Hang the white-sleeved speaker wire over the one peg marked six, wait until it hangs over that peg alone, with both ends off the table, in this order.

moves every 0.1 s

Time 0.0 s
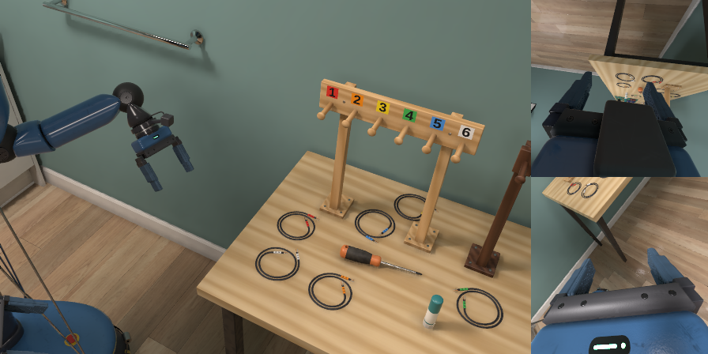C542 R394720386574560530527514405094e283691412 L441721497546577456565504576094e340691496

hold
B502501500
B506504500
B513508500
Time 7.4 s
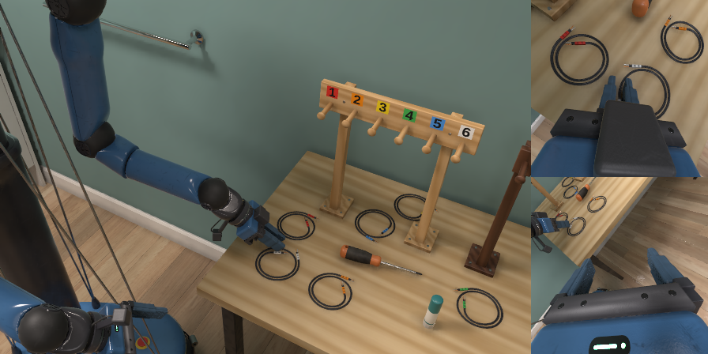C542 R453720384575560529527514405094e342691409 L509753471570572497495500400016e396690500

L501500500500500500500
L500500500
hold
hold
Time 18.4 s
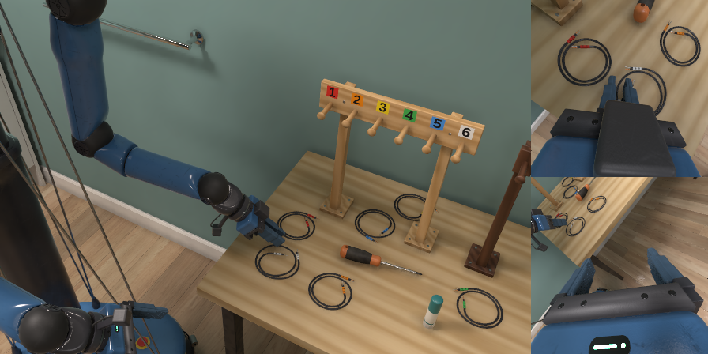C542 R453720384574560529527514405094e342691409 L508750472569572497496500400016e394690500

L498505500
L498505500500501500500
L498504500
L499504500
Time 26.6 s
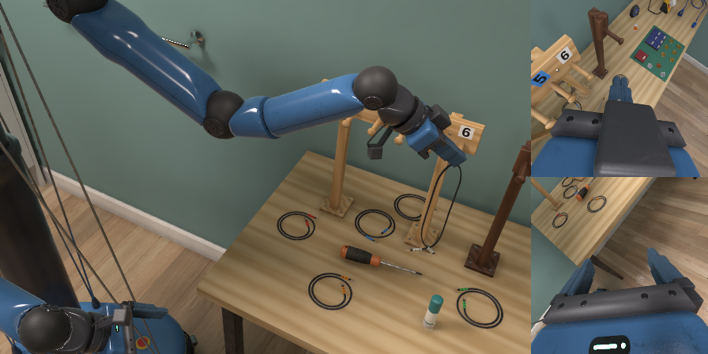C542 R453720384574560529527514405094e342691409 L590655439576565497496500400000e478650468

hold
hold
hold
hold
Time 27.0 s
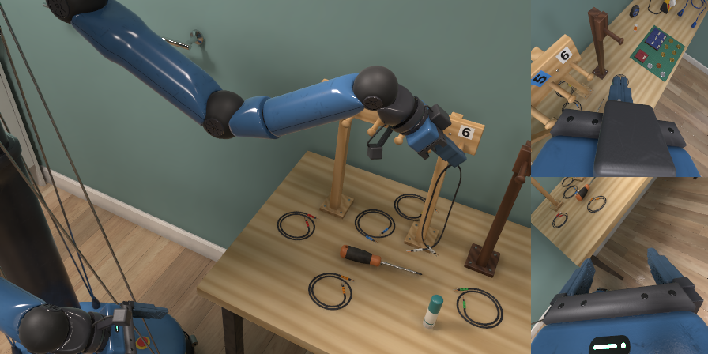C542 R453720384574560529527514405094e342691409 L590655439576565497496500400000e478650468

hold
L500500501
L503500506
L506500512
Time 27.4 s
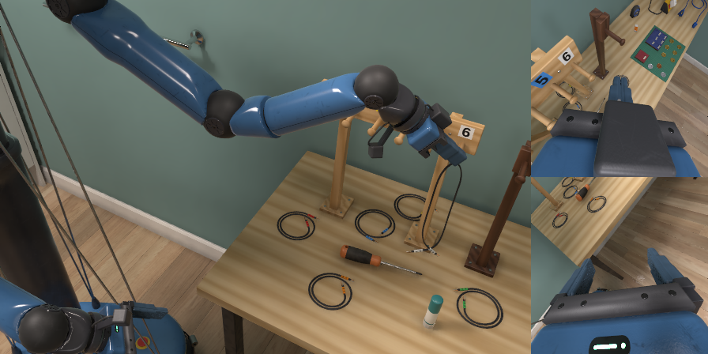C542 R453720384574560529527514405094e342691409 L591655441576565497496500400000e478650468

L510500520
L513501525
L513501525
L512500523
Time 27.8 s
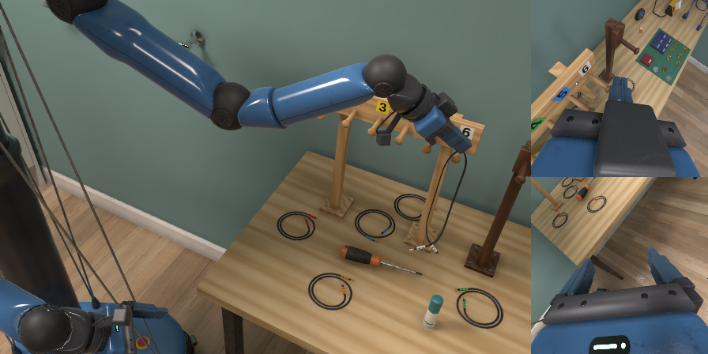C542 R453720384574560529527514405094e342691409 L596656451576565497496500400000e481649473

L510501519
L508503516
L507506513
L505508509
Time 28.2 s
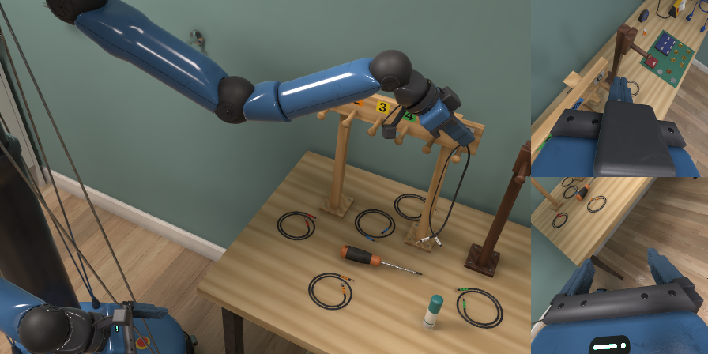C542 R453720384574560529527514405094e342691409 L600658457576565497496500400000e482647477

L503510506500500499500
L502510504
L501508502
L500505501
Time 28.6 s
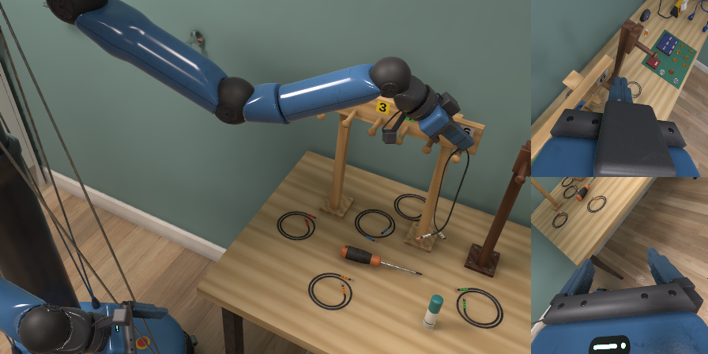C542 R453720384574560529527514405094e342691409 L601662459576565497496500400000e482649478

hold
hold
hold
hold
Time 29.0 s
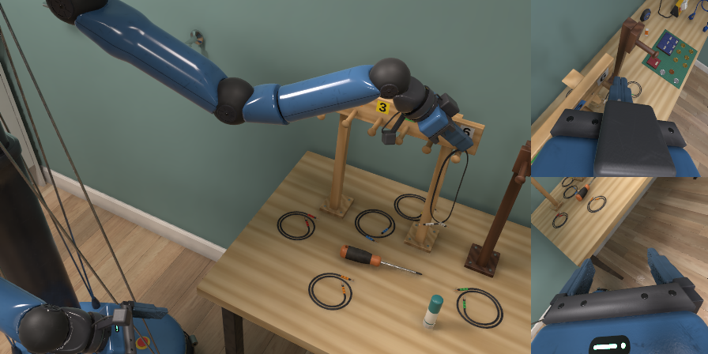C542 R453720384574560529527514405094e342691409 L601662459576565497496500400000e482649478

hold
hold
hold
hold
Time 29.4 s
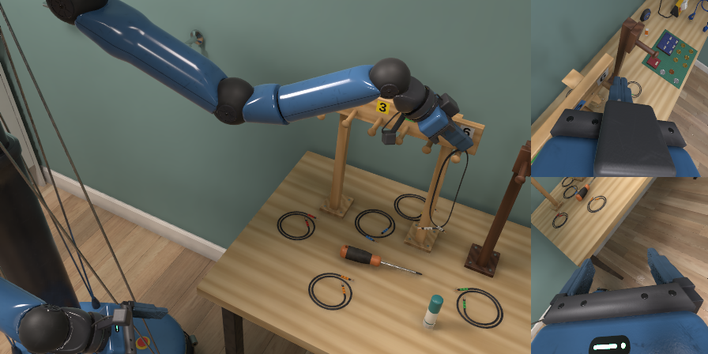C542 R453720384574560529527514405094e342691409 L601662459576565497496500400000e482649478

hold
hold
hold
hold
